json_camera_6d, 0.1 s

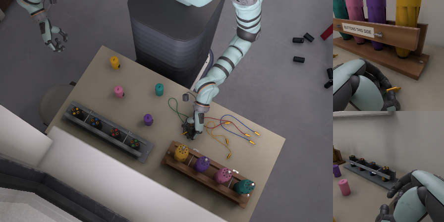R -374 -245 1279, 67 36 65, -24 93 -27, 7, tips 14 25 90, 15 54 91, 5 37 62. L 70 89 1346, -65 49 58, -44 -86 24, 0, tips 15 -30 89, 16 -47 91, 5 -37 56. Base. Camera 1312, 2 -28 -96
{"right": {"position": [-0.374, -0.245, 1.279], "rotation": [0.702, -0.032, -0.712, -0.236, 0.932, -0.275], "gripper": 0.007, "thumb": [0.014, 0.025, 0.090], "index": [0.015, 0.054, 0.091], "middle": [0.005, 0.037, 0.062]}, "left": {"position": [0.070, 0.089, 1.346], "rotation": [-0.620, 0.096, -0.779, -0.441, -0.864, 0.245], "gripper": 0.000, "thumb": [0.015, -0.030, 0.089], "index": [0.016, -0.047, 0.091], "middle": [0.005, -0.037, 0.056]}, "base": [0.000, 0.000, 0.000]}

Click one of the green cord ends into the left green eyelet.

{"right": {"position": [-0.374, -0.245, 1.279], "rotation": [0.702, -0.032, -0.711, -0.236, 0.932, -0.274], "gripper": 0.008, "thumb": [0.014, 0.025, 0.090], "index": [0.014, 0.054, 0.091], "middle": [0.005, 0.037, 0.062]}, "left": {"position": [0.070, 0.087, 1.341], "rotation": [-0.625, 0.093, -0.775, -0.437, -0.865, 0.249], "gripper": 0.000, "thumb": [0.015, -0.035, 0.087], "index": [0.017, -0.042, 0.089], "middle": [0.005, -0.037, 0.054]}, "base": [0.000, 0.000, 0.000]}
